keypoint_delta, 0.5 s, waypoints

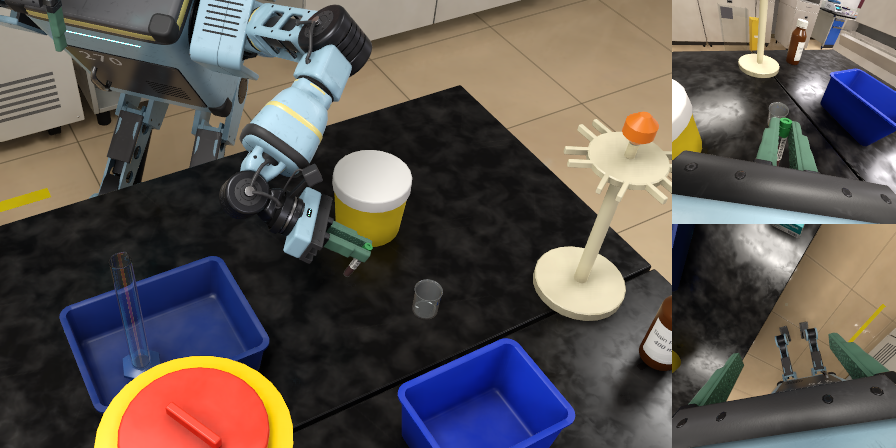R -463 753 1143, 0 100 0, -96 0 28, 110. L 89 962 892, 91 41 -13, -14 0 -99, 13. Camera 1101, 3 71 70, 100 -5 0

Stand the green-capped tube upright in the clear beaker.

R500500500 L598551453528416583512416557
